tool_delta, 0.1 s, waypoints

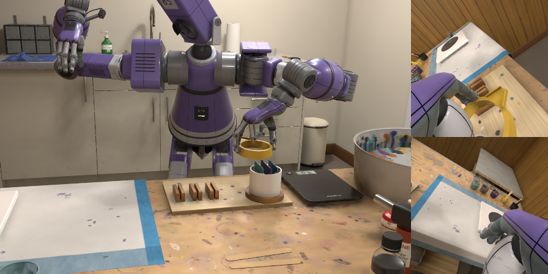R -404 184 1388, 0 100 0, -2 0 -100, 96, tips 15 -12 123, 21 106 124, 4 106 125, -13 107 122. L 144 358 1137, 0 100 0, 98 0 22, 86, tips 15 2 124, 23 -98 126, 7 -98 126, -10 -42 58. Base. Camera 1250, 1 28 96, 100 -2 0

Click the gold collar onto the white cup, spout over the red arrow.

R500500500 L474509501499500527485t502459497i499520502m500519499r500500500 B500500500
